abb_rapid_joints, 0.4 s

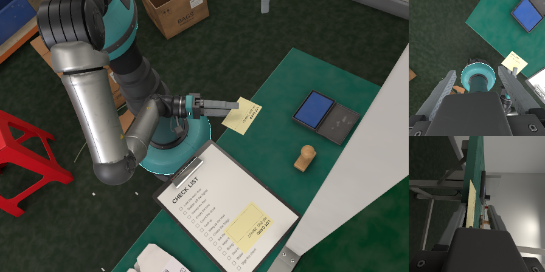R joints -5 46 -74 111 -77 -83 28, 292 -181 15, 97 -17 -15, 13 -11 99, 40. L joints 97 15 -84 90 97 -98 75, 400 -23 256, 0 0 -100, 0 -100 0, 80. Torso joints 213. Camera 279 -644 787, -9 45 -89, 98 -11 -16
T_ROB_R: MoveAbsJ [-5.2,45.7,-73.6,111.5,-76.9,-82.6,28.1], vmax, fine, tool0;
T_ROB_R: g_MoveTo 40.0;
T_ROB_L: MoveAbsJ [97.2,15.0,-84.1,89.5,97.0,-97.8,75.4], vmax, fine, tool0;
T_ROB_L: g_MoveTo 80.0;
Set_torso [213.3];

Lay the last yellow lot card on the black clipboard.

T_ROB_R: g_MoveTo 1.9;
